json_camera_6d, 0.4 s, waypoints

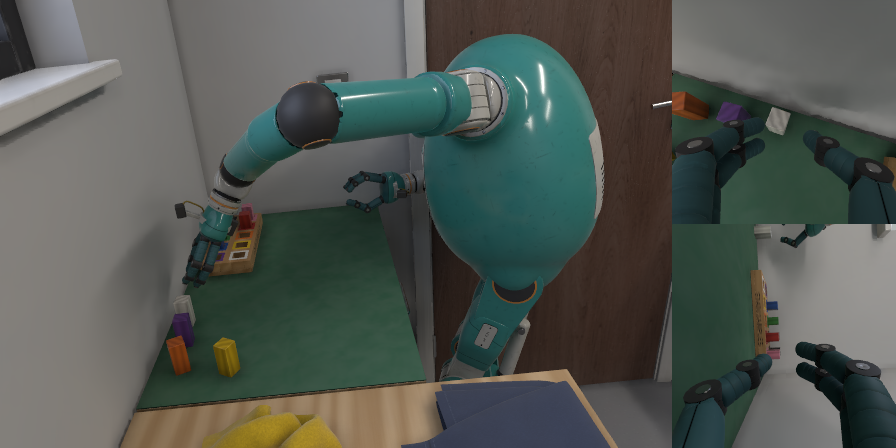R 41 -78 1451, -95 19 -25, -8 -91 -41, 23, tips 0 -20 146, 12 19 147, -12 20 147. L -288 97 1086, -44 87 21, -30 -36 88, 37, tips 0 28 145, 12 -27 146, -12 -27 147. Base. Camera 1415, -10 -91 -41
{"right": {"position": [0.041, -0.078, 1.451], "rotation": [0.304, 0.367, -0.879, -0.078, -0.910, -0.407], "gripper": 0.023, "thumb": [0.000, -0.020, 0.146], "index": [0.012, 0.019, 0.147], "middle": [-0.012, 0.020, 0.147]}, "left": {"position": [-0.288, 0.097, 1.086], "rotation": [-0.845, -0.327, -0.424, -0.301, -0.364, 0.881], "gripper": 0.037, "thumb": [0.000, 0.028, 0.145], "index": [0.012, -0.027, 0.146], "middle": [-0.012, -0.027, 0.147]}, "base": [0.000, 0.000, 0.000]}

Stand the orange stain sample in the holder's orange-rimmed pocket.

{"right": {"position": [0.041, -0.078, 1.451], "rotation": [0.303, 0.368, -0.879, -0.078, -0.910, -0.407], "gripper": 0.023, "thumb": [0.000, -0.021, 0.146], "index": [0.012, 0.020, 0.147], "middle": [-0.012, 0.020, 0.147]}, "left": {"position": [-0.282, 0.171, 0.951], "rotation": [-0.797, -0.283, -0.533, -0.440, -0.332, 0.834], "gripper": 0.037, "thumb": [0.000, 0.028, 0.145], "index": [0.012, -0.027, 0.146], "middle": [-0.012, -0.026, 0.146]}, "base": [0.000, 0.000, 0.000]}
